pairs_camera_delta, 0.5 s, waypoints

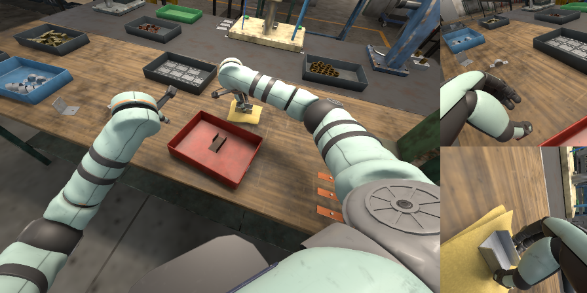R 101 -166 705, 36 69 62, 16 -70 69, 31, tips 13 16 104, 18 60 105, 3 59 105. L -174 -85 510, 31 13 94, 83 44 -33, 29, tips 12 -19 104, 18 -61 105, 3 -61 105. Camera 496, 5 -59 -81

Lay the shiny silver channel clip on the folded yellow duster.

R: position x=-1 y=+2 z=+4 grip=+5 thumb thumb_x=+0 thumb_y=-3 thumb_z=+0 index index_x=+0 index_y=+3 index_z=+0 middle middle_x=+0 middle_y=+3 middle_z=+0 | L: position x=+0 y=+0 z=+0 grip=+1 thumb thumb_x=+0 thumb_y=+0 thumb_z=+0 index index_x=+0 index_y=+0 index_z=+0 middle middle_x=+0 middle_y=+0 middle_z=+0
